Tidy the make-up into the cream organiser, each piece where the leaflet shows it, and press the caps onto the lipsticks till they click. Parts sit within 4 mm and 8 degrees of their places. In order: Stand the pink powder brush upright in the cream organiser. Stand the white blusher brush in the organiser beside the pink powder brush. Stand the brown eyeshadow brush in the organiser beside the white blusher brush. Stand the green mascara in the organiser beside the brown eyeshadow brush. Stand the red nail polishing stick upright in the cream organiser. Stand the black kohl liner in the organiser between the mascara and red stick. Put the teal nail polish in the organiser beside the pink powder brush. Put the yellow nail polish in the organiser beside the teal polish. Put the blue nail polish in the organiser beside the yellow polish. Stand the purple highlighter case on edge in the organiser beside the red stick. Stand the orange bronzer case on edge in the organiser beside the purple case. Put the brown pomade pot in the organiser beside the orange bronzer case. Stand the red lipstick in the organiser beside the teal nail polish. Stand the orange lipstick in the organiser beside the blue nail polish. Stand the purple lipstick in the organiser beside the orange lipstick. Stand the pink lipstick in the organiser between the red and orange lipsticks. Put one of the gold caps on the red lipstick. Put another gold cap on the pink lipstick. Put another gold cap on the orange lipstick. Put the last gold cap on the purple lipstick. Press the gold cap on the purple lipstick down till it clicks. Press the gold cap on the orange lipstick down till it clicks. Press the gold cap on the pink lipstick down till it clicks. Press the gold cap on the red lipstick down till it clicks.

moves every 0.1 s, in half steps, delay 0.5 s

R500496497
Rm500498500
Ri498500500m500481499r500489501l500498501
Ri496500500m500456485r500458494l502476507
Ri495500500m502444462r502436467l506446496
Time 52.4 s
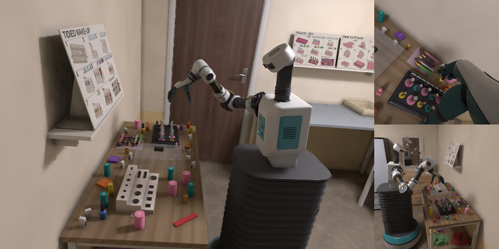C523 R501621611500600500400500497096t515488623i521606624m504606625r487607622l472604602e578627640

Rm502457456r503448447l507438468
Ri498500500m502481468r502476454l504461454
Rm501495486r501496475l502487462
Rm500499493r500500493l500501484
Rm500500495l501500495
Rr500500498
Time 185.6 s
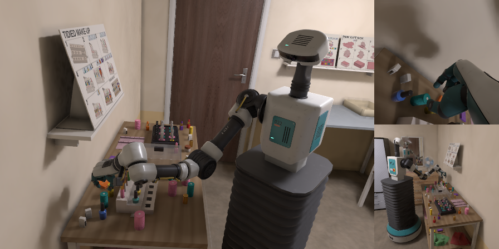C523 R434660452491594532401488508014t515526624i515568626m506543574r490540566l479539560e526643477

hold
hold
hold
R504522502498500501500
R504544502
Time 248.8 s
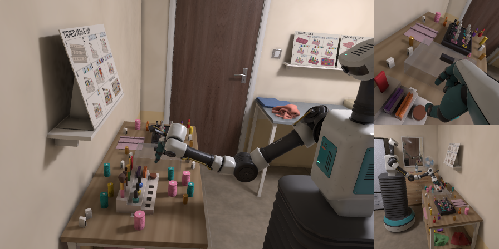C523 R477662519466594500497498600026t515518624i515576626m506544574r490540566l479539560e570644478

B500498499
B501492497
B502484494
B503476491
B504468488
B504460486
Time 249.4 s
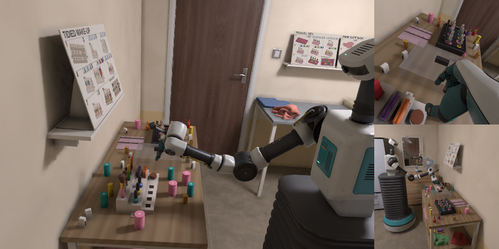C523 R478661521464593503502498600026t515518624i515576626m506544574r490540566l479539560e570644479

R501498502 B505453484
B505447481
B506443479
B506439478
B507436477
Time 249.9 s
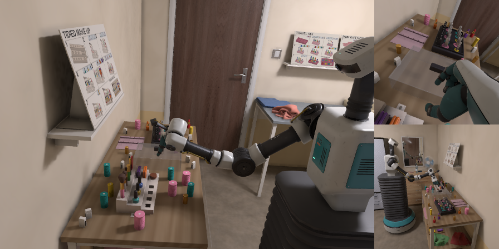C523 R480661536465593504505498600026t515518624i515576626m506544574r490540566l479539560e570644495

B506436477
B506435477
B506435477
B507436477
B506439478
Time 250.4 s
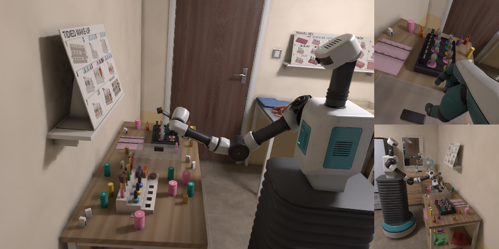C523 R484661572465593506511498599026t515518624i515576626m506544574r490540566l479539560e572644522

B506443480
B505446481
B505452483
B504459485
B504467488
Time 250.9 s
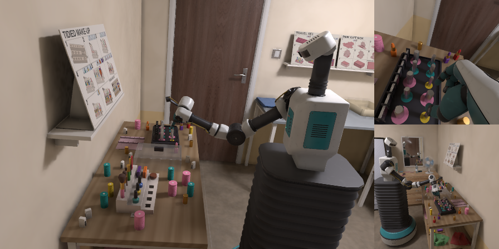C523 R495661622466593509520498598026t515518624i515576626m506544574r490540566l479539560e578644567

B503475491
B502482493
B501491496
hold
hold
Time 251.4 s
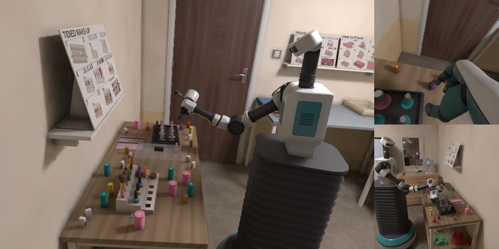C523 R505661654466593511526498597026t515518624i515576626m506544574r490540566l479539560e583644590

hold
hold
hold
hold
hold
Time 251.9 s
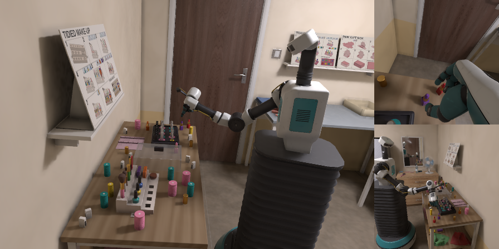C523 R508661664466593512528498596026t515518624i515576626m506544574r490540566l479539560e586644599

hold
R508500504501510502500t500504500i500494500
R516506513502520506500
R524510522504530507500t500504500
R527512527505534509500t500501500
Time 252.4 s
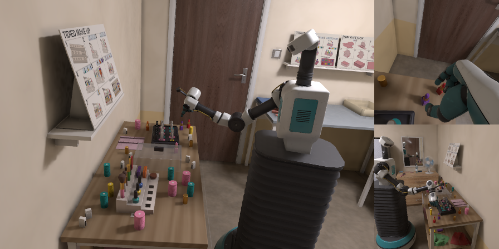C523 R508661664466593512528498596026t515518624i515576626m506544574r490540566l479539560e586644600

R530508530506540510500t500506499i501493498m500500499r500500499l500500499
R532508528506540510500t500501500i500497499m500500501r500500501l501500500
R530512527505540509500t500505499i500494499m500500499r500500499l500500499
R529518528505538509500t500498501i500504501m500500501r500500501l500500501
R525520523505534509500t500499501i500503501
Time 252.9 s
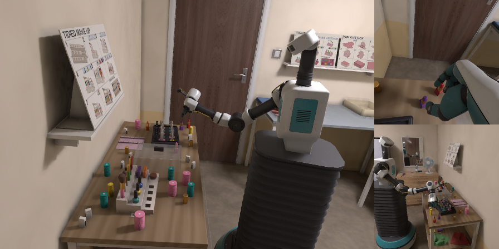C523 R511662667465592517539498592020t515522624i515571626m506544574r490540566l479539560e586644600

R520518517504526507500
R512510508
hold
R502496496500500500500
R502496496
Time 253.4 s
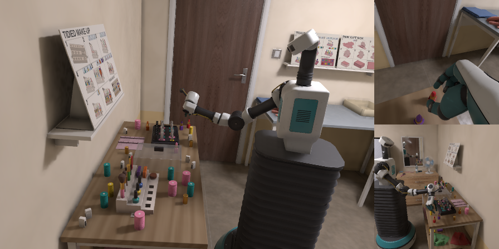C523 R518667676466588534570499572015t515525624i516567625m506543574r490540566l479539559e586642604

R500496497
hold
hold
R502518499
R502542499
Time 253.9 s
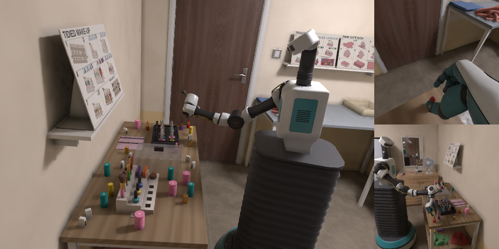C523 R520669678467587538576500565018t515524625i516569625m506544574r490540566l478539560e586642604

R502560499
R500558497
R500548497
R502534496
R503516497
hold
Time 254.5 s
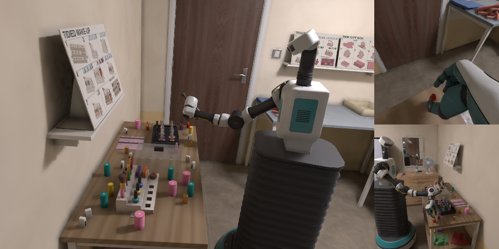C523 R520677678467587538576500566018t515524625i516569625m506544574r490540566l478539560e586642604

hold
hold
hold
Rt500507500i500495500
hold
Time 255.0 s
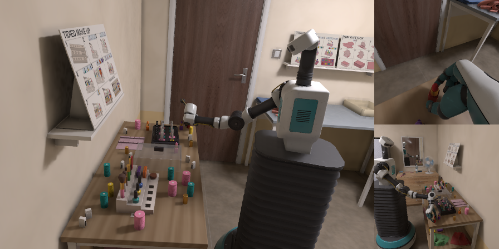C523 R520685678467587538576500566018t515524625i516569625m506544574r490540566l478539560e586643603

Ri500495500
Rt500505500i500495500
Rt500505500i500495500
Rt500501500i500498500
Rt500505498i500495498m500500499r500500499l500500499
Rt501509497i501491497m500500497r500500497l501500497
R500482497
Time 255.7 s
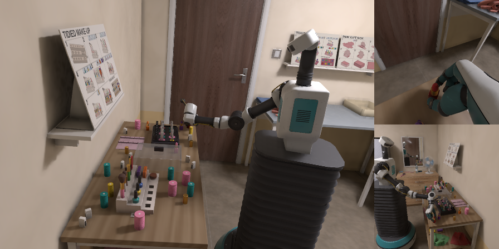C523 R520685678467587538576500566009t515530625i516564626m506544574r490540566l478539560e586643604

R500456497t501510497m500500497r500500497
R506426495i501491498m500500497r500500497l501500497
R517402486501500504500m500500497r500500497
R528392477501498507500m500500497r500500497
R534392469502496512500t500508498m500500497r500500497l500500498
R541414465502494514500
R545450460500494516500m500500497r500501497l500500498
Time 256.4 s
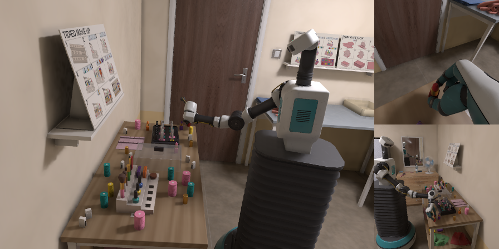C523 R520678678467587538575500566006t515532624i515563626m506544571r490540563l479539557e587643604

R538478468500496513500
R520492480t501509498m500500497l500501498
hold
Rm500501498r499501499
hold
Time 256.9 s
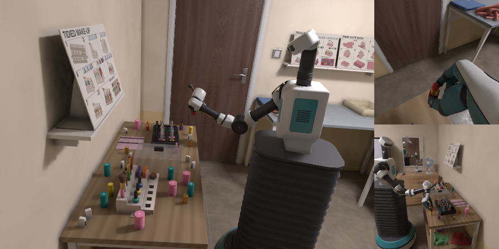C523 R528656671457582537573508568006t515532624i515562626m506544566r490540559l479539553e594650602

Rr499502499l500501499
B501505506
B502513516
B502524528
B503534540
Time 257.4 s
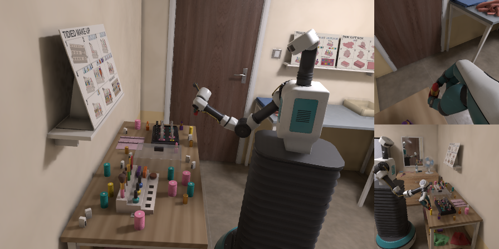C523 R531656669454581536572510569007t515532625i515562626m506545563r490541557l479540551e597653601

B504543551
B504550560
B504557568
B504561573
B504565579
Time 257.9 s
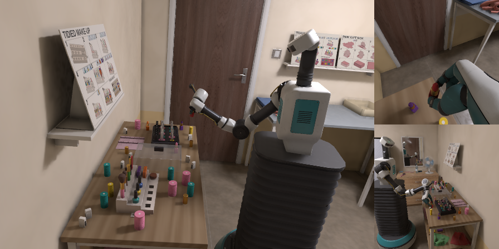C523 R518656653452581533567510574007t515532625i515562626m506545563r490542556l478541551e589653589

B504568582
B504568582
B504568581
B503565577
B503562574
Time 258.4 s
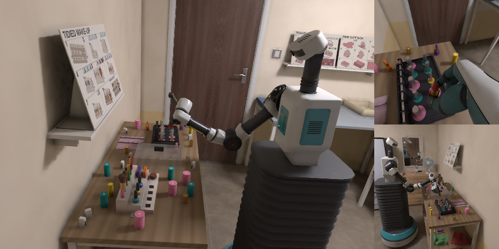C523 R484656591445581520547510588007t515532625i515562626m506545563r490542556l478541551e569653547

B504555567
B504548558
B503540548
B503532538
B502522527
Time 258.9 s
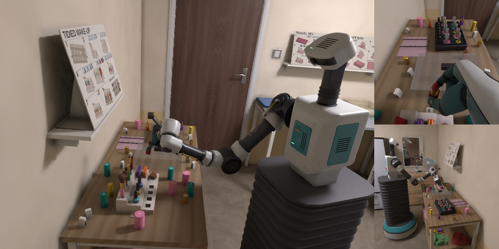C523 R467656519442581506523509597007t515532625i515562626m506545563r490542556l478541551e560653504

B501513515
hold
hold
hold
hold
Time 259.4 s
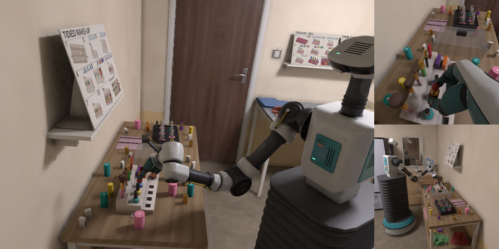C523 R466655465442581495504509599007t515532625i515562626m506545563r490542556l478541551e561653463

hold
hold
hold
hold
hold
